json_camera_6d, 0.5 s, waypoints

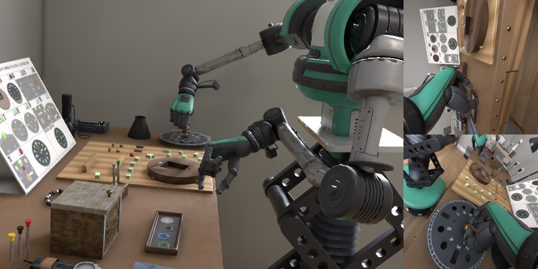R -60 -6 1524, -10 96 25, -13 24 -96, 2, tips 18 33 107, 19 57 109, 7 44 67, -10 40 60, -21 40 54. L 21 122 1015, -37 82 -44, 90 19 -40, 17, tips 15 -24 124, 15 -69 126, 7 -43 74, -10 -40 66, -21 -39 60. Base. Camera 1206, 10 -96 -26
{"right": {"position": [-0.060, -0.006, 1.524], "rotation": [0.986, 0.132, -0.097, -0.126, 0.236, -0.964], "gripper": 0.002, "thumb": [0.018, 0.033, 0.107], "index": [0.019, 0.057, 0.109], "middle": [0.007, 0.044, 0.067], "ring": [-0.010, 0.040, 0.060], "little": [-0.021, 0.040, 0.054]}, "left": {"position": [0.021, 0.122, 1.015], "rotation": [0.245, 0.543, 0.803, 0.897, 0.188, -0.400], "gripper": 0.017, "thumb": [0.015, -0.024, 0.124], "index": [0.015, -0.069, 0.126], "middle": [0.007, -0.043, 0.074], "ring": [-0.010, -0.040, 0.066], "little": [-0.021, -0.039, 0.060]}, "base": [0.000, 0.000, 0.000]}

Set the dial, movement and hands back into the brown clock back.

{"right": {"position": [-0.061, -0.012, 1.523], "rotation": [0.986, 0.134, -0.096, -0.126, 0.235, -0.964], "gripper": 0.000, "thumb": [0.019, 0.044, 0.101], "index": [0.021, 0.045, 0.102], "middle": [0.007, 0.045, 0.064], "ring": [-0.011, 0.043, 0.057], "little": [-0.021, 0.042, 0.052]}, "left": {"position": [0.021, 0.122, 1.015], "rotation": [0.245, 0.543, 0.804, 0.897, 0.188, -0.400], "gripper": 0.018, "thumb": [0.015, -0.024, 0.124], "index": [0.015, -0.069, 0.126], "middle": [0.007, -0.043, 0.074], "ring": [-0.010, -0.040, 0.066], "little": [-0.021, -0.039, 0.060]}, "base": [0.000, 0.000, 0.000]}
